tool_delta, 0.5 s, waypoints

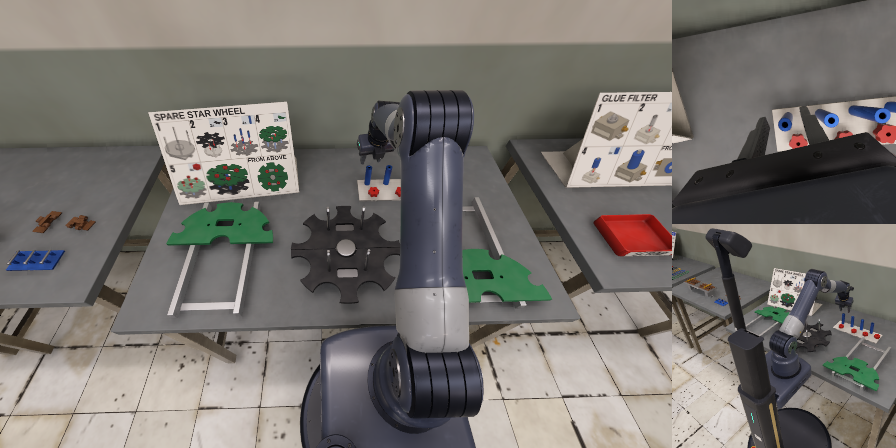R 118 618 712, -6 94 33, 98 0 19, 46. Base. Head -3 54. Camera 734, 0 81 58, 100 0 0

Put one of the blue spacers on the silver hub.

R478496550
